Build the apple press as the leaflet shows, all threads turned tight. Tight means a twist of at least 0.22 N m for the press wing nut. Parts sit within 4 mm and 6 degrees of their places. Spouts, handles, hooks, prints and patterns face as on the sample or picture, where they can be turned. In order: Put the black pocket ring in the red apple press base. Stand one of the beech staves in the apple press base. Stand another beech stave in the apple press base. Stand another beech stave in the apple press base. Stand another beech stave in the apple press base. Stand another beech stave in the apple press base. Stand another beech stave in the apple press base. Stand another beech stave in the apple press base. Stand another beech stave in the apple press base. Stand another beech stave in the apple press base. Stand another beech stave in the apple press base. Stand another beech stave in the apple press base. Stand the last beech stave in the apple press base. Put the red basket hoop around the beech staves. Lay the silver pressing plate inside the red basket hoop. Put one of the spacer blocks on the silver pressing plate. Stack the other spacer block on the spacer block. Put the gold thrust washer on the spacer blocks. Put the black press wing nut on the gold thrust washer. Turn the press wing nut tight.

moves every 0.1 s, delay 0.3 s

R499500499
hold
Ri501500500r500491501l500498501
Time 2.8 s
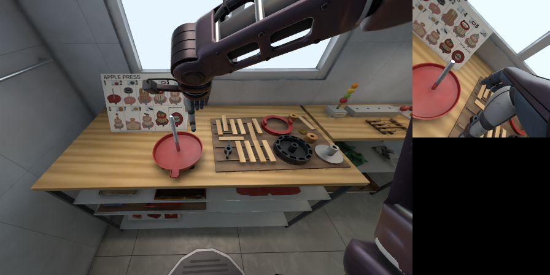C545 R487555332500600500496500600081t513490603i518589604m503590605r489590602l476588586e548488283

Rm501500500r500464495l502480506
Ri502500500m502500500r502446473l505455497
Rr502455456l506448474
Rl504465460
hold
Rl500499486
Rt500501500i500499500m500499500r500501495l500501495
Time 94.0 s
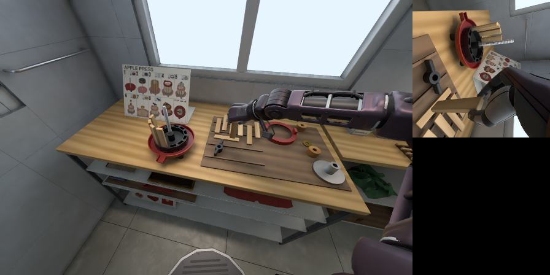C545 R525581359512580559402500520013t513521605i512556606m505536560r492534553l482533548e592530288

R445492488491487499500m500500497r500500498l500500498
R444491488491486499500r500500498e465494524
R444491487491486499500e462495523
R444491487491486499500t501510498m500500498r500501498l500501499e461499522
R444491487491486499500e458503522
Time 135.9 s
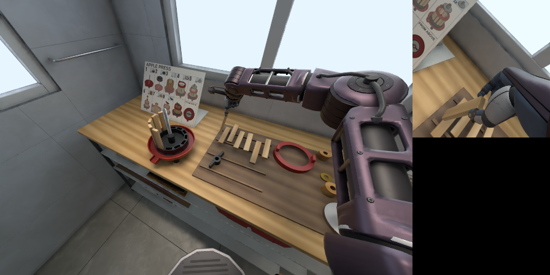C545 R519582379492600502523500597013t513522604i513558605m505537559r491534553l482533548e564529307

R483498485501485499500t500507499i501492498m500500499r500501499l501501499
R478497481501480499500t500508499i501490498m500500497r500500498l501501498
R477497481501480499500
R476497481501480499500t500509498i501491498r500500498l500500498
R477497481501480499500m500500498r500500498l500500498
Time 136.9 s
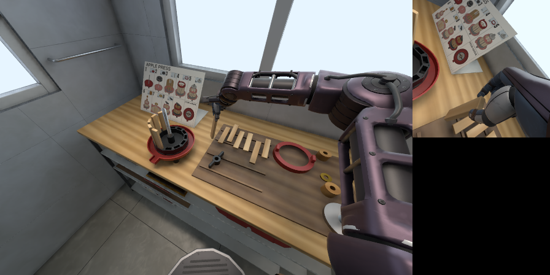C545 R505581367494600502478497597012t512523605i513557605m505537555r492534549l482534544e567528305

R476497481501479499500
R476498482501480499500
R476498482501480499500
R476497483501480499500
R476496483501479499500e490500504
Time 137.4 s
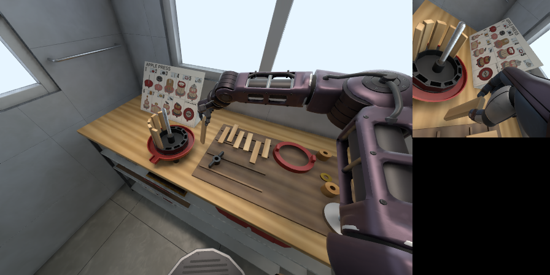C545 R493579358496600502445496583012t512523605i513557605m505538553r492535548l482535543e567528305

R475497484501480499500
R475497485501480499500
R474497486501480499500
R474496487501480499500
R473496488501480499500
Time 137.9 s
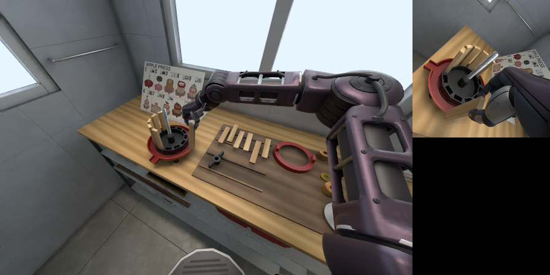C545 R481578350497600503419496559012t512523605i513557605m505538553r492535548l482535543e562529307

R472496488501479499500
R472496489501479499500
R472496491501480499500
R472497496501480499500
R473498502502481499500
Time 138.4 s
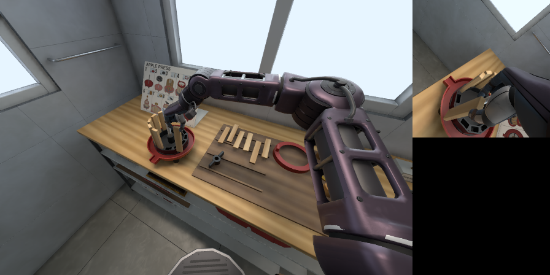C545 R468577344498600503404497527012t512523605i513557605m505538553r492535548l482535543e553533311

R481501512501488499500
R490503520501495499500e475504501
R498502516501499500500
R500500506
hold
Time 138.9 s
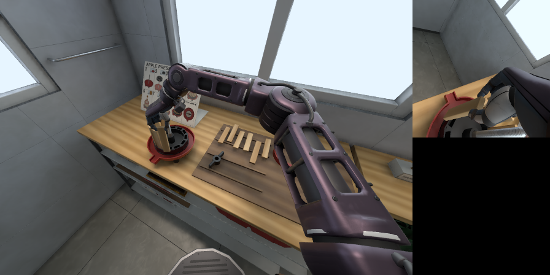C545 R456576344498600504400499495012t512523605i513557605m505538553r492535548l482535543e537539314

hold
hold
R499500499501501499500
R500501498502501499500
R500502497502501499500
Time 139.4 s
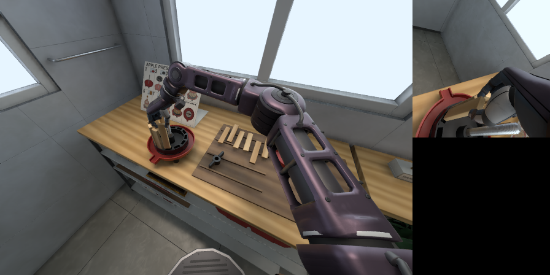C545 R455577348498600505400499494012t512523605i513557605m505538553r492535548l482535543e534539314

R501503498
R500504499
R500505499
R499505499
R499506499
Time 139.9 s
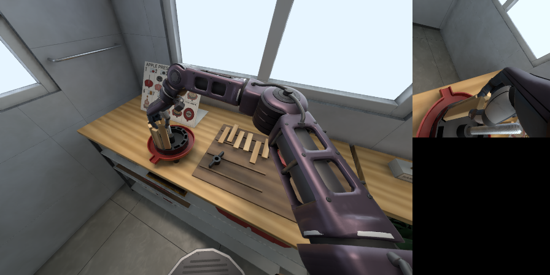C545 R456577348500600507400500495012t512523605i513557605m505538553r492535548l482535543e535539314

R499506499
R499506499
R500506499
R500506499
R500505499
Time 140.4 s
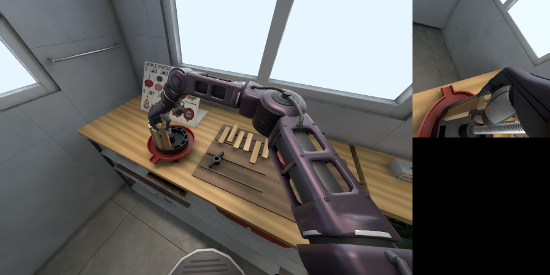C545 R455580348500600507400500495012t512523605i513557605m505538553r492535548l482535543e535540314

hold
hold
hold
R495499499501507500500
R490499499501514500500
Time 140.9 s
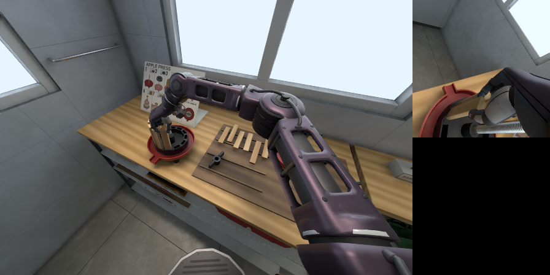C545 R456583348500600507400500495012t512523605i513557605m505538553r492535548l482535543e535542314

R488499499500517500500t502509498r500501499l500500499
R488500499500517500500
R488500501500518500500e491484497
R487500501500518500500
R488499502500518500500
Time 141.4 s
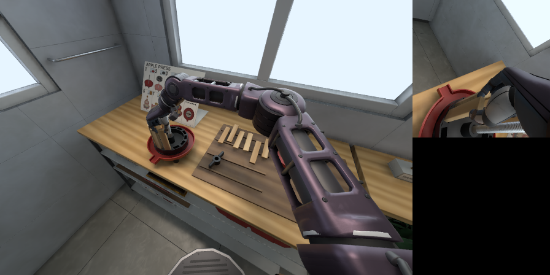C545 R453583348501600507401500510012t512523605i513557605m505538553r492535548l482535543e534539314

R488499503501518500500
R489499504501517500500
R490499503500515500500
R494499502500510500500
hold
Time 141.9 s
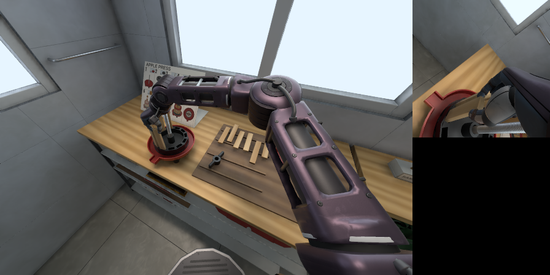C545 R447583350503600507409500541012t512523605i513557605m505538553r492536547l481535542e529532312

R501500498501497500500
R503500497500494500500
R503499497500495500500
hold
hold
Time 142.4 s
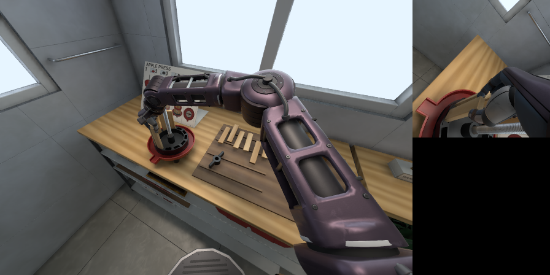C545 R445583351504600506415500552012t513523605i513557605m505538553r492536547l481535542e525530311

hold
hold
R500500499
hold
R500501498
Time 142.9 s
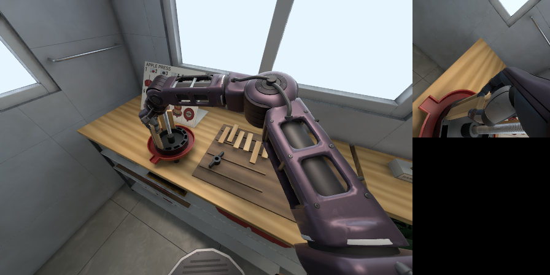C545 R446583350504600507413500548012t513522605i513557605m505538553r492536547l481535542e527531312

R500500498
hold
hold
Rt500505499i500496499
R500498499t499500500i500499500
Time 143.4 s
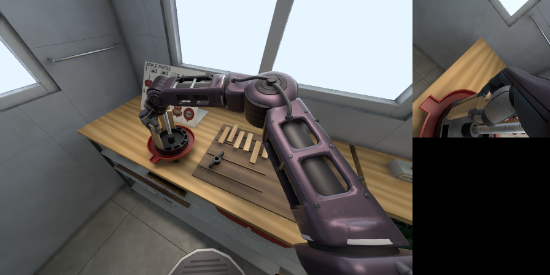C545 R446583350504600506413500548012t514522605i513557605m505538553r492536547l481535542e527531312

R500497499t500498500i500502500
Rt500497500i500503500
hold
R500499498t500498500
Rm500499504r500498502l500500502
Rm500500505r500498505l501498503
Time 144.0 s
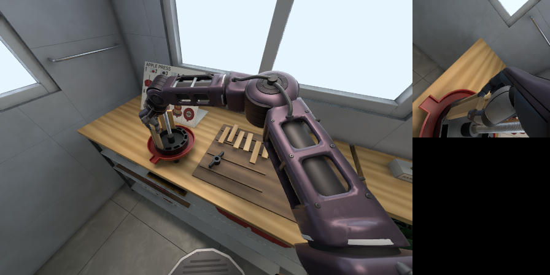C545 R446583350504600507413500548015t513520605i513559605m505538553r492536547l481535542e527531312

Rm500500505r500499504l501498505
Rm500500505r500500503l500499503
Rm500500502r500501503l500500502
Rm500500502l500500501
Rm500500502r500500503l500500501
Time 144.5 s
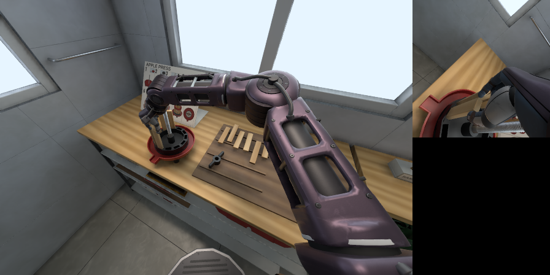C545 R446583350504600507413500548018t513519605i512560605m505537558r492534551l482533545e527531312

Rl500500501
Rl500500501
Rm500500501r500499501l501500501
Rl501500502
hold
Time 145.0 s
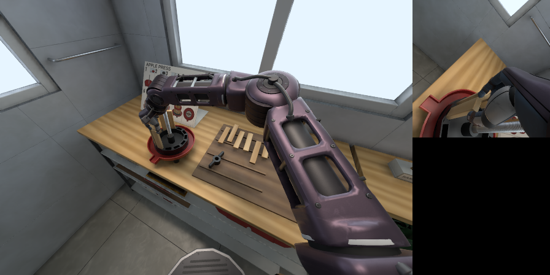C545 R446583350504600507413500548018t513519605i512561605m505537561r492534554l482533548e527531312

Rl500500501
hold
R499496498
R498488495
R504483493
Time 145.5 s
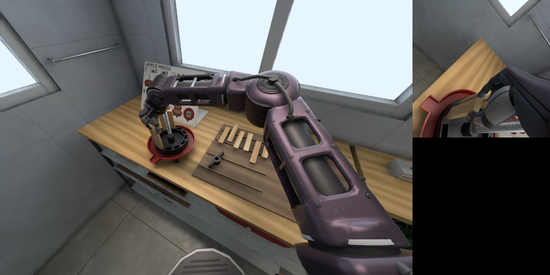C545 R446583350504600507413500548018t513519605i512561605m505537562r492533555l482533550e527531312

R522488493502499499500e524484497
R541497495504499498500
R551504497504499498500
R555507498504500498500
R555509499504500498500e549497492
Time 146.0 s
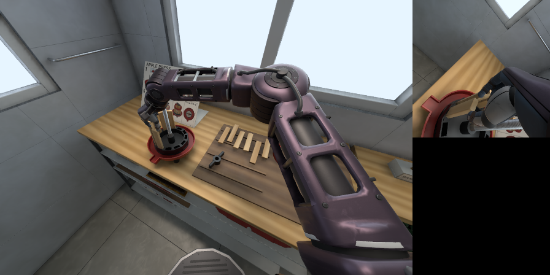C545 R450578348505600508412500548018t513519605i512561605m505537562r492533555l482533550e531527311

R555509498504499497500e548498489
R554510498504499497500e547501487
R554511498504499497500e546505485
R554512499504499497500e545507483
R553513499504499497500e543509481
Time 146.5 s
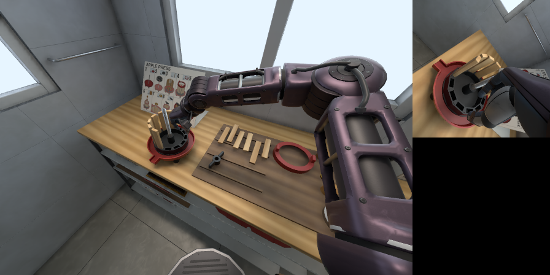C545 R477581348508598516412499547018t513519605i512561605m505537562r492533555l482533550e556524308

R553514498504500497500e542510478
R553515498504500497500
R552516499504499497500
R551518499504499497500
R551520499505499497500
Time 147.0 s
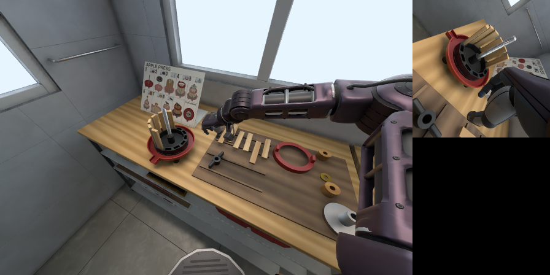C545 R505588348511597523411499546018t513519605i512561605m505537562r492533555l482533550e578528299

R552521498504500497500e530516471
R552521498504500498500
R551520499504500498500e526520468
R551521499505499497500
R549521499504499497500
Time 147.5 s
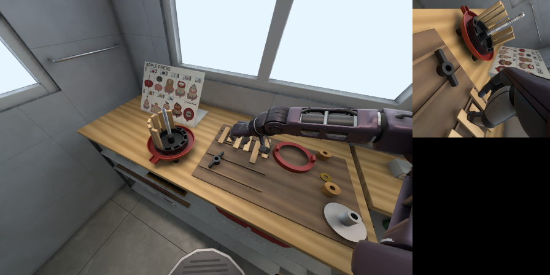C545 R532597348515594531410500545018t513519605i512561605m505537562r492533555l482533550e596537285

R545519499504500497500
R535515499503500498500
R518508499
R505502500
hold
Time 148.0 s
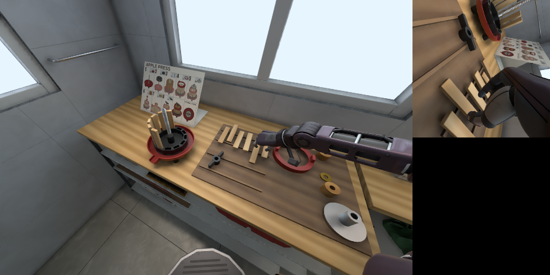C545 R557608348518591538410500544018t513519605i512561605m505537562r492533555l482533550e606545271

hold
hold
hold
R498499500
hold
R498499500
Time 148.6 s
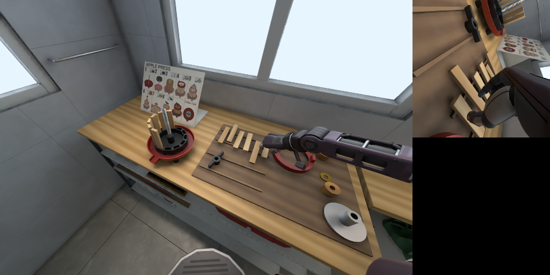C545 R563610348519590539410500544018t513519605i512561605m505537562r492533555l482533550e607547269

hold
hold
R499509499t499498500i500501500
R499518498
R499521498i500501500
R499518498t500499500
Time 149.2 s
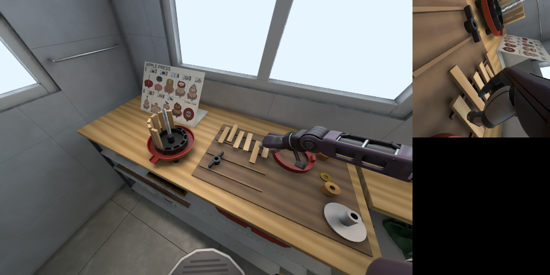C545 R562610348519590539410500544018t513519605i512561605m505537562r492533555l482533550e607547269

R499516499501499500500
R499514499
R499508499
hold
R499500499
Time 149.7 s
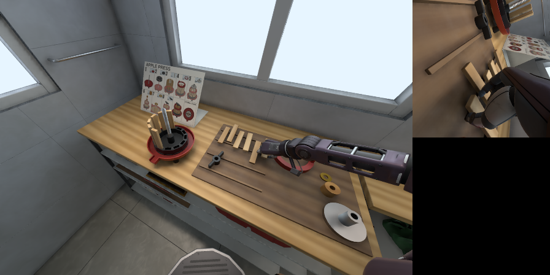C545 R562620347519590540410500543020t512517605i512562605m505537562r492533555l482533550e606549271

hold
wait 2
Rt500506500i500495500
hold
Rt500506500i500494500
Rt500506500i500494500
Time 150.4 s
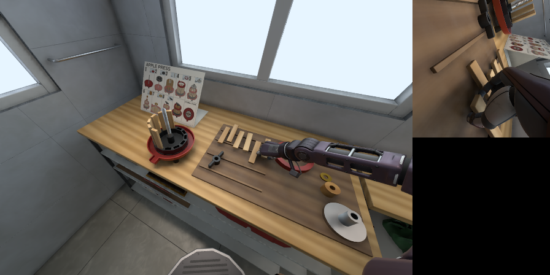C545 R562621347519590540410500543020t512517605i513562605m505537562r492533555l482533550e606550271

Rt500503499i500496499
Rt501504499i501496499m500500498r500501498l500500499
R499498499r500500498l500500498
R499491500m500500497
R499482501t500503499r500500498
R500474503500501500500
R502470506
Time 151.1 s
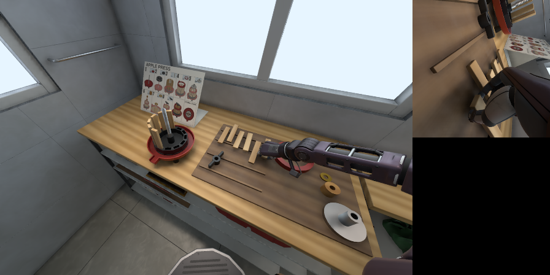C545 R562621347519590540410500543013t513522605i513557606m505537561r492534554l482533549e606550271

R504468510
R505468513
R507471516
R508473519
R510476522
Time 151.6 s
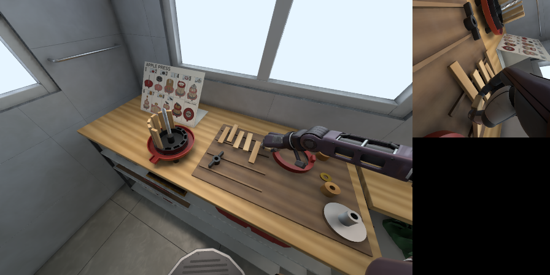C545 R564609350519590539410500544013t513521605i513557606m505537559r492534552l482533548e607547269

R510477522
R508474518
R505469512
R502466506
R500467502500500499500
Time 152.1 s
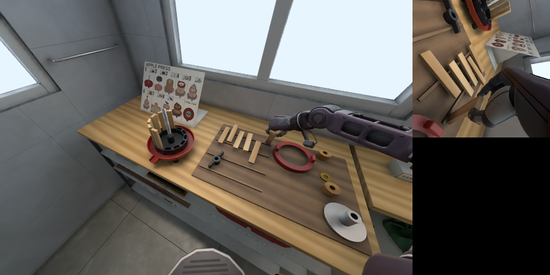C545 R568596360519590539410500544013t513521605i513557606m505537559r492534552l482533548e605544273

R499478499
hold
hold
hold
hold
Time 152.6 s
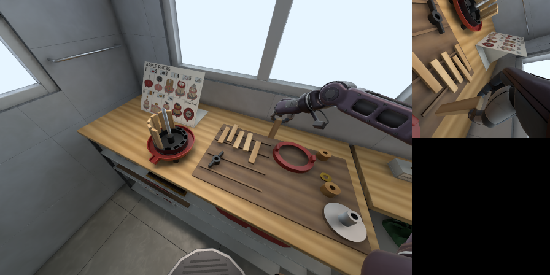C545 R570581363519590539410500544013t513521605i513557606m505537559r492534552l482533548e603540275

R482498496499498500500t500506499i500495499l500501499e497494504
R465497493499496500500t501509498i501492498m500500498r500501498l500501498e495491506
R451496490498494501500t501510498i501491498m500500497r500500498e492491511
R447497489498493501500r500500498l501501498e490493514
R445496488497493501500i501491498m500500497r500500498e487491517
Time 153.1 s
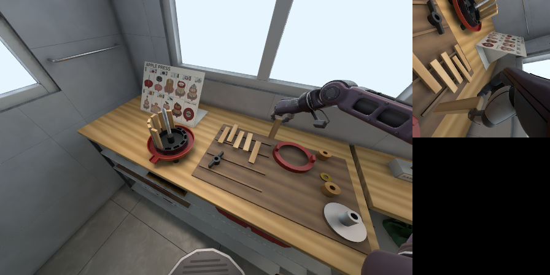C545 R568581363519590539410500543013t513521604i513557606m505537559r492534552l482533548e603539275

R446497488497493501500r500500498l500501498e486490517
R446497488497493501500m500500498e483489519
R445497489498493501500m500501498r499501498l500500498e481490520
R445496489498494501500e478489521
R446496488498493501500e476489521
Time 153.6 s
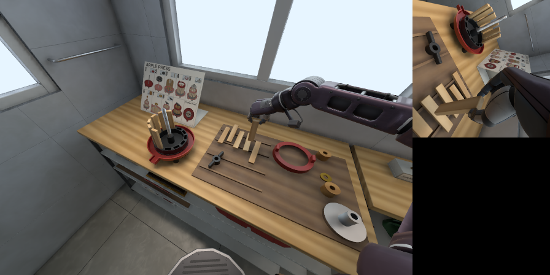C545 R542579357513592537405501533012t513522604i513557606m506537555r492534549l482535545e597534282

R446496488497493501500e474490521
R446496488497493501500e471490521
R446496489498493501500e469492521
R446496489498493501500e467492520
R446497489498493501500e465494519
